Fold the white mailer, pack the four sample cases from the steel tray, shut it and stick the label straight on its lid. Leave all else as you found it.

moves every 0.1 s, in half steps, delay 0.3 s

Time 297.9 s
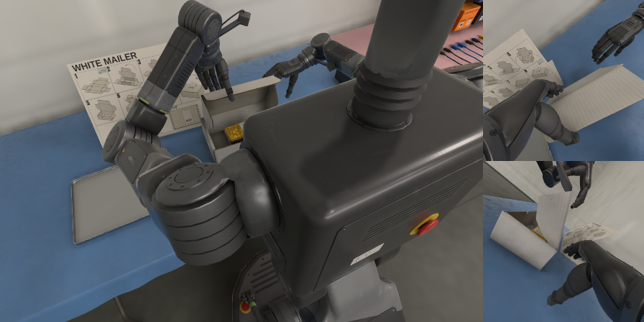C550 R523652458457588482419453465093t515494624i521601625m504602625r488602621l472601604e594610409 L484612411525594475532468411096t516507623i521395624m504395626r487394621l472396603e436601350

R392514458t500506501i500498500m500499500e442508493
R404514461t500502500m500498500
R425512466t500504500i500497500
R447510469t500509500i500494500m500496500 Lt499499499
R469506475t500498500i500501500m500499500
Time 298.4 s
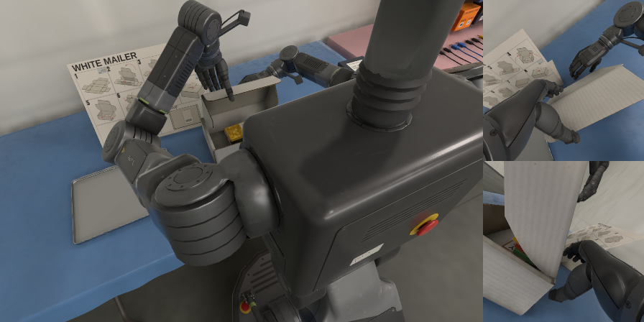C550 R495656447457588481419453465081t515501625i521595626m504597625r488595621l472596607e580614406 L484612411525594475532468411096t516508624i521395624m504395626r487394621l472396603e436601350

R489502481i500502500 Lt499499500
R499500486
R503498490 Lt499499501
hold
Ri501501500
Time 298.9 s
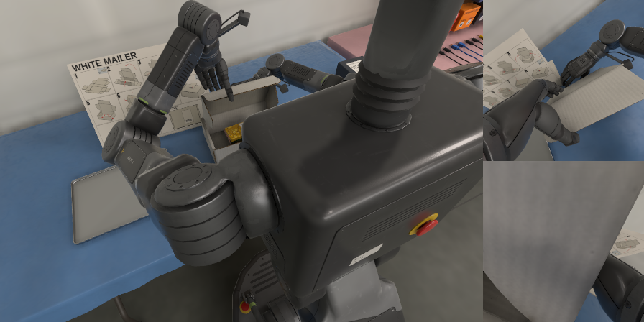C550 R485658441457588482419453465078t515501625i520593626m504594625r488595621l472596607e574616404 L484612411525594475532468411096t516508623i521395624m504395626r487394621l472396603e436601350

Ri502501500
hold
Ri502501499 L500498497503500500500t500498500
L502500496511502504500e487494492
L504502492519504509500e474486485
